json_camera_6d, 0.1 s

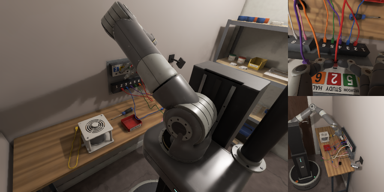R -63 -184 1066, -34 53 78, -76 33 -55, 8, tips 0 -18 157, 30 123 158, 0 14 160, -30 121 160. Base. Camera 1562, 7 -83 -55
{"arm": {"position": [-0.063, -0.184, 1.066], "rotation": [0.550, 0.782, -0.292, -0.764, 0.330, -0.555], "gripper": 0.008, "thumb": [0.000, -0.018, 0.157], "index": [0.030, 0.123, 0.158], "middle": [0.000, 0.014, 0.160], "ring": [-0.030, 0.121, 0.160]}, "base": [0.000, 0.000, 0.000]}

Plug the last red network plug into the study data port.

{"arm": {"position": [-0.068, -0.188, 1.072], "rotation": [0.551, 0.783, -0.287, -0.765, 0.338, -0.548], "gripper": 0.000, "thumb": [0.000, -0.010, 0.153], "index": [0.030, 0.126, 0.155], "middle": [0.000, 0.000, 0.153], "ring": [-0.030, 0.126, 0.155]}, "base": [0.000, 0.000, 0.000]}
